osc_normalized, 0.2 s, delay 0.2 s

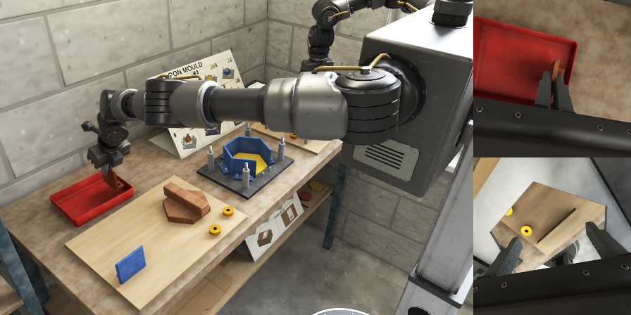R 531 -384 177, 0 0 -100, -45 -89 0, 100. L 769 371 92, 42 0 -91, 0 -100 0, 6. Camera -144 808 786, 55 -62 -57, -74 -67 1

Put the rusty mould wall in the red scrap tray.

[0.000, 0.000, 0.000, 0.000, 0.000, 0.000, -0.99, 0.001, -0.001, -0.050, 0.000, 0.000, 0.000, 1.00]
